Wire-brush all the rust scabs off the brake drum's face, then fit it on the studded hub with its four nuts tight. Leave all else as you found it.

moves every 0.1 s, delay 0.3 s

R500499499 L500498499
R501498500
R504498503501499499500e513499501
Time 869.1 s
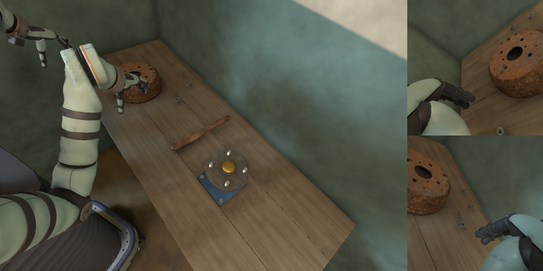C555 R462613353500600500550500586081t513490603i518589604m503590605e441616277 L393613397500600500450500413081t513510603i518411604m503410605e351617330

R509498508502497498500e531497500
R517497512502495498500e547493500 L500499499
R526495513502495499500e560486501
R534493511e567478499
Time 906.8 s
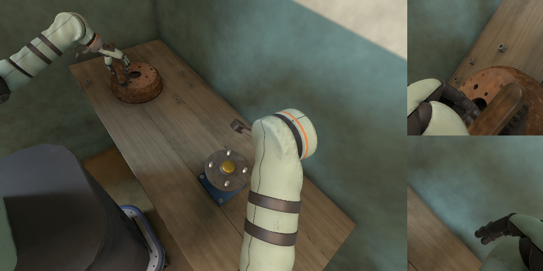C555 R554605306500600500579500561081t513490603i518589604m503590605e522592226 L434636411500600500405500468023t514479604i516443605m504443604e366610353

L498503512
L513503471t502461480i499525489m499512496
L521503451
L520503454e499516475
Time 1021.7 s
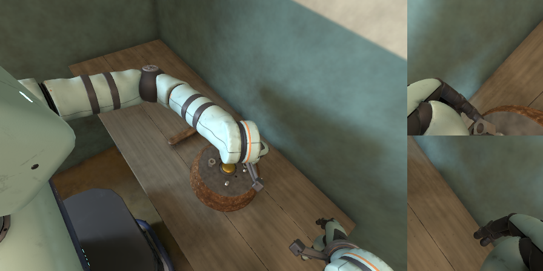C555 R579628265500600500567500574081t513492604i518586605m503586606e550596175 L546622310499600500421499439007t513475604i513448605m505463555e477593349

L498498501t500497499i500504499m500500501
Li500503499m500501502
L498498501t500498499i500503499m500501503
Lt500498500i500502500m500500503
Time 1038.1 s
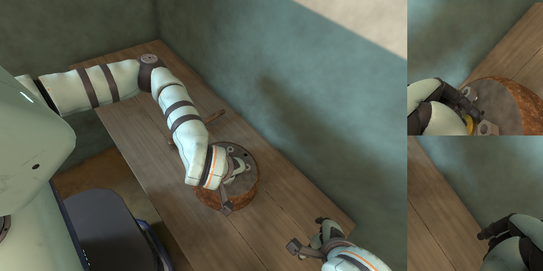C555 R574627267500600499563501578060t513490603i513589604m505536562e551596177 L531625300499600499421499439034t513492604i513429606m505463562e477584352

R466494517499487501500 L491496523500512501500
R465494517499487501500 L489500528500515501500
R464495517499486501500 L488502530499516501500
R465495516499486500500 L488502531499516501500
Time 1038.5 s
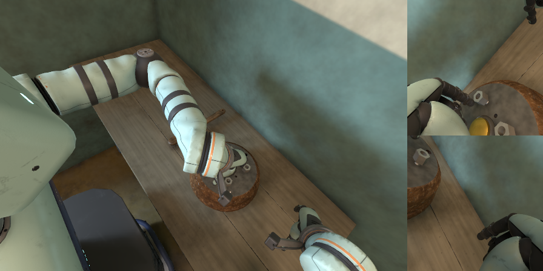C555 R561626274500600498547502588060t513490603i513589604m505536562e554597182 L529621306498600499414498449060t513510603i513411604m505463562e471587358

R467495516499487500500e506508525 L489501529500515501500e469522517
R468495515499488501500e505508526 L490501526500514502500
R472495513499490501500 L492501522500512502500
R477496510499491501500 L493500518500510501500
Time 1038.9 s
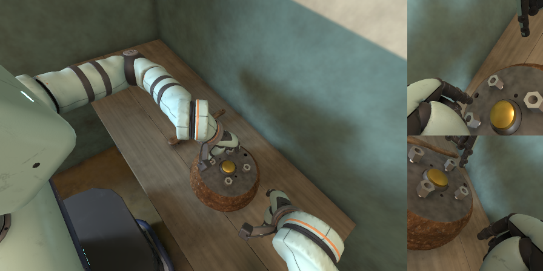C555 R546624282500600496528504596060t513490603i513589604m505536562e557599192 L525622320497600499405496470061t513510603i513411604m505463562e457597368

R483497507500493501500 L494500513500507500500
R489498504500496500500 L496500508500505500500
R494498502500498500500 L498499504
hold
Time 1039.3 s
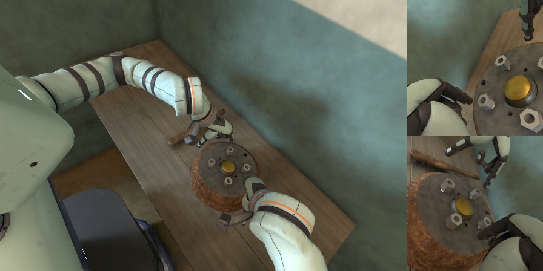C555 R537623286500600495516505599060t513490603i513589604m505536562e558600200 L523623328495600499401495485061t513510603i513411604m505463562e449601372

hold
hold
hold
hold
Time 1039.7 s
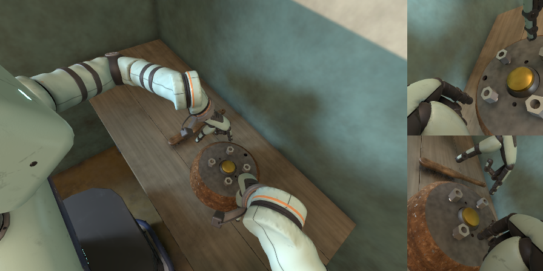C555 R535623287499600495513505599060t513490603i513589604m505536562e559600201 L522623329494600500401494487061t513510603i513411604m505463562e447601372

R499498501 L499498499
hold
L499499499
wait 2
R497504499 L498503498
R496510499 L498508497
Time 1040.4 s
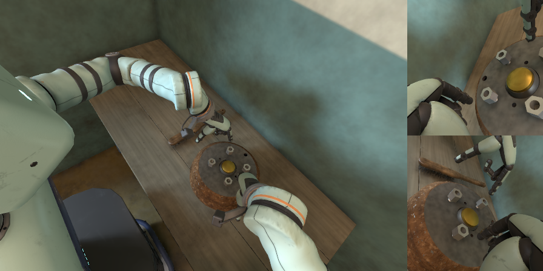C555 R535623288499600495513505599060t513490603i513589604m505536562e559600201 L522623329494600500401494487061t513510603i513411604m505463562e448601372

R496511499 L499510497
R495510498 L501509497
R488506492 L509504491
R479500488 L515500484
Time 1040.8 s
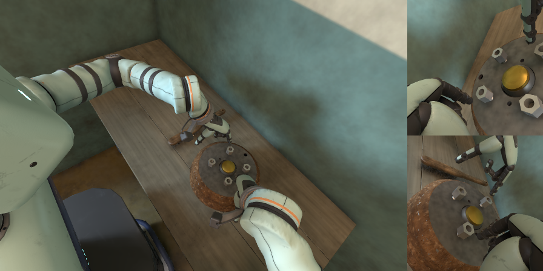C555 R535627287500600495513505599060t513490603i513589604m505536562e558603201 L522627328494600499401494488061t513510603i513411604m505463562e447604372

R477498499e501504512 L505498478
R480498514i505502500 L488498479
R495498522500500500500i504505499 L478498495
R512498520i503509498 L478499512e480505509
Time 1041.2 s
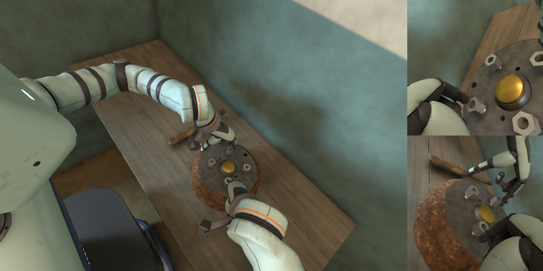C555 R528629285500600495514505599058t513490603i510585605m505536562e558604201 L526628322494600500401494487061t513510603i513410603m505463562e453604368

R520499504i500508497 L493500521
R518499486i499504498 L510500522i497501500
R502499478 L520499506i497497499
R485500480i498498501 L521498488i498494498
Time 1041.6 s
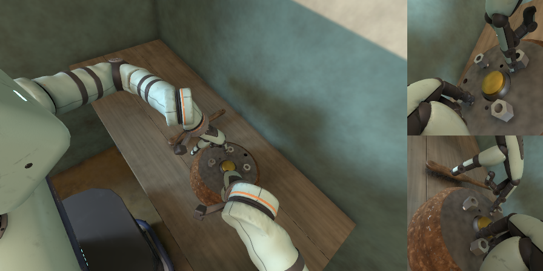C555 R531628291499600495514505599061t513490603i515591603m505536562e558605206 L519628324495600499401495488059t513510603i515414605m505463562e447605371

R477500496i501496502e500504511 L506498478
R477499512i506495503e501508528 L488498478i501499500
R486498520i507491505 L476497494i501500500
R498499519i508490506 L474497512
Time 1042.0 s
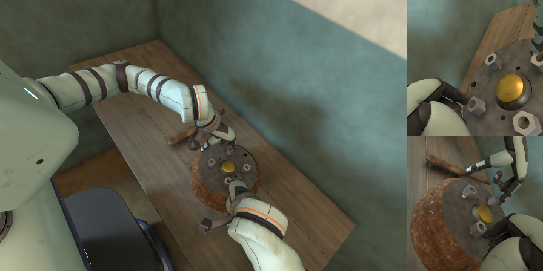C555 R531629286500600496517504598064t513490603i508597599m505536562e558604201 L527629322494600500401494487061t513510603i512410603m505463562e453605368

R512499502i506487506 L490498521
R516499485i503492503 L511499522i497502501
R505501478i501493503 L523500506i497500500
R488501479i498488504 L522500488i498498499
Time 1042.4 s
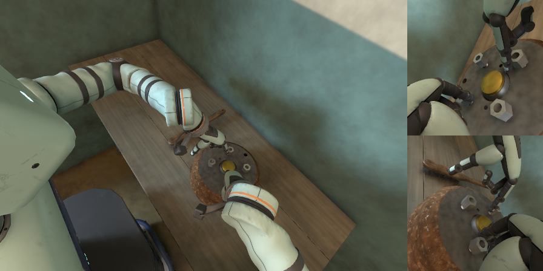C555 R531628290500600495514505599062t513490603i518593603m505536562e558605206 L519628326495600499401495488059t513510603i514414605m505463562e447605371

R478500493i500483506 L506498477i499499500
R476500509i506481508e501507526 L487497476e505504496
R486500518i508483507e500510525 L476497493i502500500
R496500519i509485505e499509515 L474497513i501500500
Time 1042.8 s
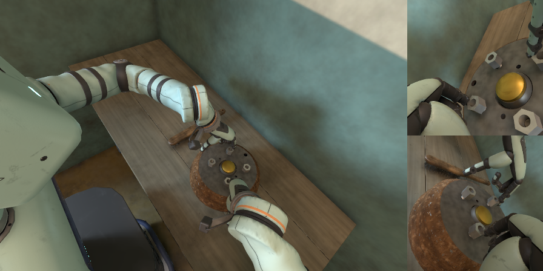C555 R531629286500600496517504598063t513490603i508594601m505536562e558603201 L527629322494600499401494487061t513510603i511411604m505463562e453604369

R503501506i509491503 L488498523
R506502489i509495502 L507498524
R497502479i508496502 L521500508500499500500i494497498
R484502480i506494502 L523499489i497495498
